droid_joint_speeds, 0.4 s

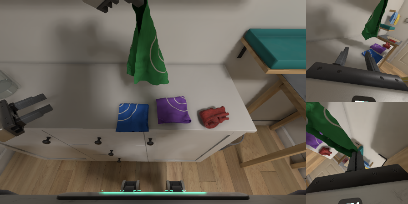R joints 125 -20 -107 62 85 -112 -12, 484 37 1186, 53 -63 -57, 77 6 64, 2. L joints 139 140 -143 111 133 -57 -85, 344 347 958, 69 -71 -13, -72 -70 0, 50. Torso joints 423. Base. Head 0 54. Camera 113 0 1286, 58 0 -81, 0 -100 0

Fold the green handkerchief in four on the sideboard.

[0.00, 0.00, 0.01, 0.02, 0.01, -0.01, -0.50, 1.00, 0.00, 0.00, 0.00, 0.00, 0.00, 0.00, 0.00, 0.55, 0.000, 0.000, 0.000, 0.000, 0.00, 0.00]
